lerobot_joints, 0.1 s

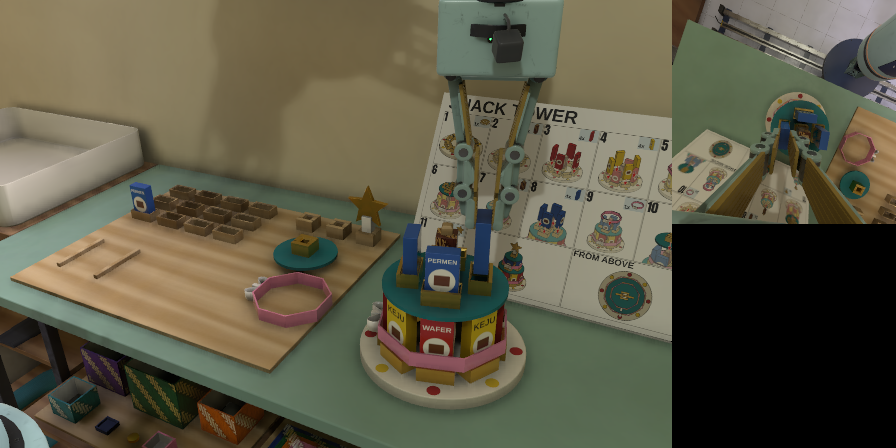R joints 38 20 113 0 48 -53, 534 -391 222, 0 0 -100, -26 96 0, 17. Torso joints 19. Camera -140 -580 551, 77 45 -45, 49 -87 -4
{"j1.pos": 37.7, "j2.pos": 19.5, "j3.pos": 112.8, "j4.pos": -0.1, "j5.pos": 47.6, "j6.pos": -53.0, "grip.pos": 10, "t1.pos": 18.6}

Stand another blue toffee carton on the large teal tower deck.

{"j1.pos": 38.0, "j2.pos": 19.6, "j3.pos": 113.6, "j4.pos": 0.8, "j5.pos": 46.3, "j6.pos": -53.9, "grip.pos": 7, "t1.pos": 18.6}
